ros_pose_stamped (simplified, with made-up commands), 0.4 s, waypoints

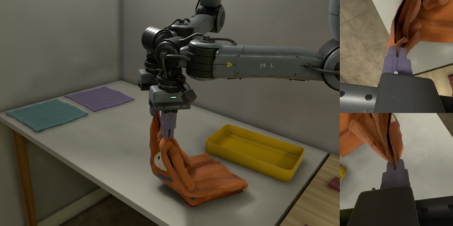R 252 -93 235, 0 0 -100, 99 -11 0, 2. L 267 49 235, 0 0 -100, -99 10 0, 3. Base. Camera 562 720 612, -37 -84 -40, -92 38 6
right_pose: {position: {x: 0.2516, y: -0.0925, z: 0.2349}, orientation: {x: -0.744, y: -0.668, z: 0.000, w: 0.001}}
right_gripper: {position: 0.0023}
left_pose: {position: {x: 0.2669, y: 0.0490, z: 0.2345}, orientation: {x: -0.670, y: 0.742, z: -0.002, w: 0.002}}
left_gripper: {position: 0.0032}
base: {forward: 0.0000, left: 0.0000, turn_left: 0.000}

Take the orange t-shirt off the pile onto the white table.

right_pose: {position: {x: 0.2524, y: -0.0925, z: 0.2349}, orientation: {x: -0.744, y: -0.668, z: 0.000, w: 0.000}}
right_gripper: {position: 0.0000}
left_pose: {position: {x: 0.2675, y: 0.0493, z: 0.2342}, orientation: {x: -0.670, y: 0.742, z: -0.002, w: 0.001}}
left_gripper: {position: 0.0009}
base: {forward: 0.0337, left: 0.0124, turn_left: -0.192}
